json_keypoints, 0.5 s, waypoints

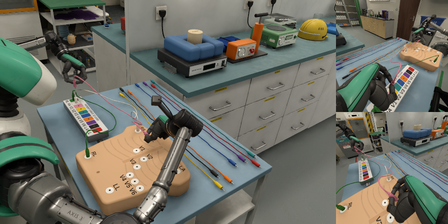R 473 -173 962, -50 42 -76, 70 71 -6, 0, tips 17 36 106, 19 57 108, 7 45 62, -10 43 56, -22 42 50. L 391 263 983, -36 -52 -78, -85 52 4, 1, tips 17 -36 106, 18 -58 108, 7 -45 63, -10 -43 56, -22 -42 50. Base. Camera 94 -792 1523, 51 68 -53, 82 -57 5
{"right": {"points": [532.9, -223.6, 1053.1, 466.3, -179.9, 962.8, 480.2, -165.7, 961.6], "thumb": [17.2, 36.5, 105.7], "index": [18.5, 57.2, 107.8], "middle": [6.7, 45.0, 62.2], "ring": [-9.8, 42.8, 55.5], "little": [-22.0, 41.9, 50.5]}, "left": {"points": [433.7, 325.6, 1076.2, 382.1, 268.5, 983.5, 399.6, 257.8, 982.7], "thumb": [16.9, -35.9, 106.3], "index": [18.4, -58.3, 108.4], "middle": [6.6, -44.7, 62.6], "ring": [-10.0, -43.3, 55.7], "little": [-21.9, -41.6, 50.4]}, "base": [0.0, 0.0, 0.000]}

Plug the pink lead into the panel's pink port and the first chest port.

{"right": {"points": [511.9, -204.5, 1019.6, 438.0, -155.3, 938.2, 450.9, -140.0, 938.2], "thumb": [18.4, 40.4, 103.8], "index": [19.5, 51.2, 103.8], "middle": [6.7, 44.2, 62.7], "ring": [-9.9, 43.0, 55.3], "little": [-21.5, 42.4, 50.8]}, "left": {"points": [438.8, 335.2, 996.2, 381.0, 270.0, 913.1, 397.4, 258.5, 913.1], "thumb": [18.9, -48.6, 99.1], "index": [21.0, -46.0, 101.0], "middle": [6.6, -44.7, 63.2], "ring": [-9.9, -43.6, 55.3], "little": [-21.5, -41.6, 50.4]}, "base": [-0.1, 0.0, -0.001]}
